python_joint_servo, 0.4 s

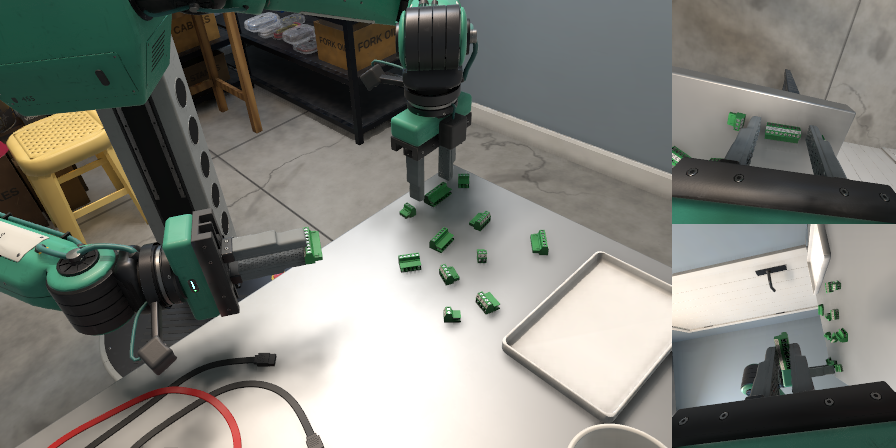R joints 63 -18 -74 50 -36 37 2, 549 424 114, -19 98 0, -1 0 -100, 14. L joints -43 64 51 118 76 -103 51, 333 590 26, -1 0 -100, -69 73 0, 53. Torso joints 576. Camera 939 514 473, -76 -9 -64, -2 99 -12
right.servo_j([1.104, -0.313, -1.290, 0.871, -0.625, 0.644, 0.028])
right.gripper.move(0.014)
left.servo_j([-0.753, 1.124, 0.886, 2.065, 1.323, -1.797, 0.892])
left.gripper.move(0.053)
torso.move(0.576)

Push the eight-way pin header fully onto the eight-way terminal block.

right.gripper.move(0.000)
left.servo_j([-0.756, 1.116, 0.862, 2.063, 1.303, -1.772, 0.892])
